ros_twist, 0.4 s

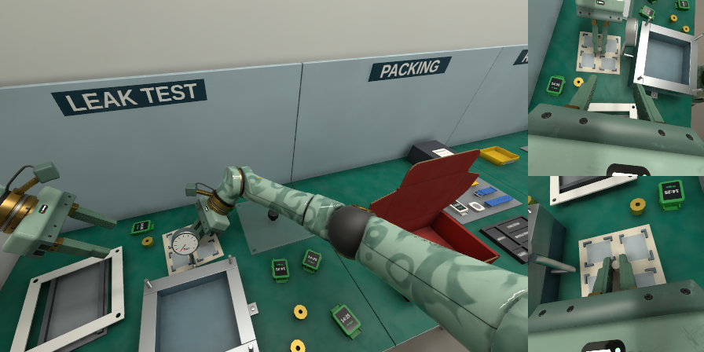R 568 47 27, -10 71 -70, 99 14 0, 12. L 514 184 169, -1 -65 -76, -100 1 0, 60. Base. Camera 166 -27 538, 74 -25 -63, -32 -95 0

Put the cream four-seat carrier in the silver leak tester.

right_twist: {linear: {x: 0.083, y: -0.002, z: 0.168}, angular: {x: 0.00, y: -0.06, z: -0.22}}
right_gripper: {position: 0.000}
left_twist: {linear: {x: 0.000, y: 0.000, z: 0.000}, angular: {x: 0.00, y: 0.00, z: 0.00}}
left_gripper: {position: 0.060}
cmd_vel: {linear: {x: 0.000, y: 0.000}, angular: {z: 0.000}}
